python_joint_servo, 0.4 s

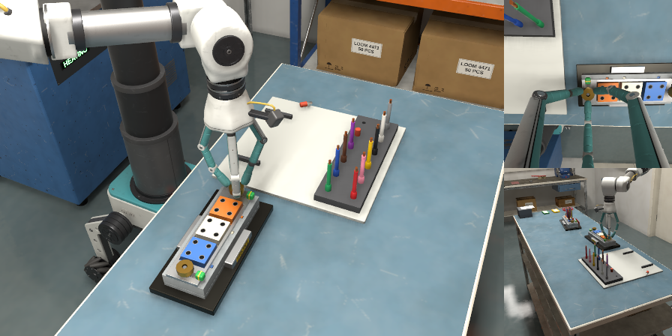R joints 36 58 -59 109 59 -83 163, 485 -336 75, 0 0 -100, -46 -89 0, 24, tips 0 -18 199, 16 10 200, -16 9 199. Torso joints 513. Base. Camera 868 -935 754, -37 64 -67, 89 46 -5
arm.servo_j([0.630, 1.008, -1.022, 1.901, 1.037, -1.450, 2.840])
arm.gripper.move(0.024)
arm.move_thumb(0.000, -0.018, 0.199)
arm.move_index(0.016, 0.010, 0.200)
arm.move_middle(-0.016, 0.009, 0.199)
torso.move(0.513)
base.move(0.000, 0.000, 0.000)

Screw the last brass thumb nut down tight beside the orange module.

arm.servo_j([0.702, 1.035, -1.112, 1.907, 1.072, -1.410, 1.975])
arm.gripper.move(0.030)
arm.move_thumb(0.000, -0.021, 0.199)
arm.move_index(0.019, 0.011, 0.200)
arm.move_middle(-0.018, 0.011, 0.199)
